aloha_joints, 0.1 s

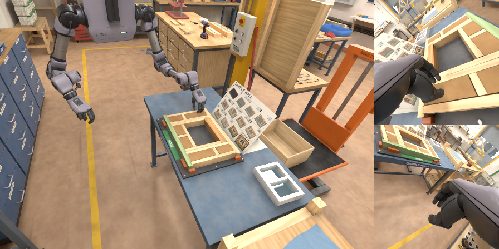R joints -11 24 127 35 -77 -14, 399 -293 161, -1 0 -100, 87 50 0, 29, tips 15 25 124, 22 69 126, 5 68 125, -11 40 66, -27 38 60. L joints 4 14 96 9 -63 9, 510 361 89, 0 -1 -100, -99 -11 0, 22, tips 15 -28 124, 22 -65 125, 5 -66 125, -11 -40 66, -27 -38 60. Torso joints 615. Base. Camera 1404 -350 894, -63 45 -64, 53 84 8
[0.078, 0.239, 1.671, 0.155, -1.107, 0.151, 0.23, 0.015, -0.028, 0.124, 0.022, -0.065, 0.125, 0.005, -0.066, 0.125, -0.011, -0.040, 0.066, -0.027, -0.038, 0.060, -0.193, 0.423, 2.215, 0.610, -1.342, -0.241, 0.30, 0.015, 0.025, 0.124, 0.022, 0.069, 0.126, 0.005, 0.068, 0.125, -0.011, 0.040, 0.066, -0.027, 0.038, 0.060, 0.615, 0.000, 0.000, 0.000]

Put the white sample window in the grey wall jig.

[0.081, 0.240, 1.669, 0.155, -1.107, 0.150, 0.25, 0.015, -0.027, 0.124, 0.022, -0.066, 0.125, 0.005, -0.066, 0.125, -0.011, -0.040, 0.066, -0.027, -0.038, 0.060, -0.189, 0.421, 2.213, 0.609, -1.344, -0.242, 0.30, 0.015, 0.025, 0.124, 0.022, 0.069, 0.125, 0.005, 0.069, 0.125, -0.012, 0.040, 0.065, -0.027, 0.038, 0.059, 0.615, 0.014, 0.012, -0.012]
